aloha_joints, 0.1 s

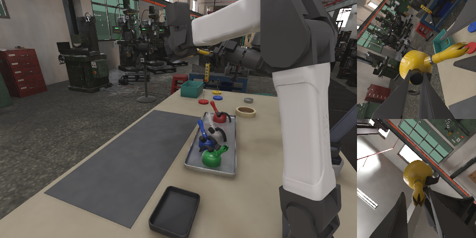R joints 51 -5 133 -60 146 -68, 413 -122 295, 97 -11 21, 23 63 -75, 36. L joints 30 20 83 1 55 101, 465 -90 321, 39 -90 -19, -38 3 -93, 18. Camera 178 583 363, 41 -81 -43, -89 -46 1
[0.526, 0.342, 1.449, 0.014, 0.952, 1.771, 0.24, 0.894, -0.083, 2.329, -1.052, 2.540, -1.182, 0.48]

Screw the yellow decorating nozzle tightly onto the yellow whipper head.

[0.526, 0.342, 1.449, 0.014, 0.952, 1.771, 0.10, 0.899, -0.010, 2.331, -1.117, 2.541, -1.584, 0.48]
